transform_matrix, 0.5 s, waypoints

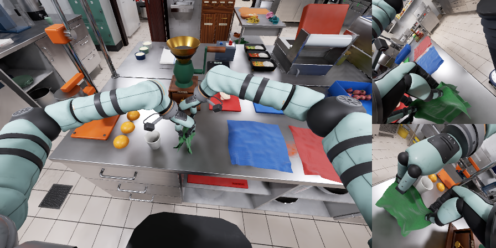R 494 45 997, 0 0 -100, -5 100 0, 0, tips 11 28 105, 16 40 104, 2 41 105. L 412 42 997, 0 -1 -100, -6 100 -1, 0, tips 11 -28 105, 14 -42 105, 4 -40 106. Base. Head 6 46. Camera 110 9 1425, 64 7 -77, 10 -100 -1
right matrix: -0.999 -0.049 -0.003 0.494 -0.049 0.999 0.000 0.045 0.003 0.000 -1.000 0.997; gripper: 0.000; thumb: 0.011 0.028 0.105; index: 0.016 0.040 0.104; middle: 0.002 0.041 0.105
left matrix: -0.998 -0.057 -0.004 0.412 -0.057 0.998 -0.009 0.042 0.005 -0.009 -1.000 0.997; gripper: 0.000; thumb: 0.011 -0.028 0.105; index: 0.014 -0.042 0.105; middle: 0.004 -0.040 0.106
base: 0.000 0.000 0.000
head: 0.098 0.799

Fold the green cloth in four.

right matrix: -0.999 -0.050 -0.004 0.494 -0.050 0.999 0.002 0.046 0.004 0.002 -1.000 1.000; thumb: 0.015 0.047 0.098; index: 0.016 0.028 0.100; middle: 0.004 0.036 0.103
left matrix: -0.998 -0.057 -0.006 0.412 -0.056 0.998 -0.008 0.043 0.006 -0.008 -1.000 0.999; thumb: 0.014 -0.047 0.098; index: 0.016 -0.030 0.101; middle: 0.004 -0.033 0.102
head: 0.100 0.799
